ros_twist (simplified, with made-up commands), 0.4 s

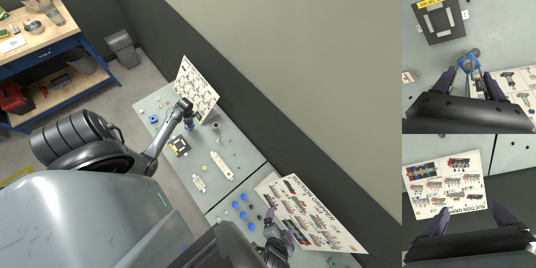R 363 -300 314, 71 0 -71, 0 100 0, 94. L 346 391 145, 0 0 -100, 41 91 0, 65. Base. Head 53 71. Camera 191 42 985, 19 26 -95, 80 -60 0

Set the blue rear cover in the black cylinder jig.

right_twist: {linear: {x: 0.000, y: 0.000, z: 0.000}, angular: {x: 0.00, y: 0.00, z: 0.00}}
right_gripper: {position: 0.094}
left_twist: {linear: {x: -0.034, y: 0.111, z: -0.006}, angular: {x: 0.01, y: -0.01, z: -1.20}}
left_gripper: {position: 0.055}
cmd_vel: {linear: {x: 0.000, y: 0.000}, angular: {z: 0.000}}
head: {pan: 0.00, tilt: 0.00}
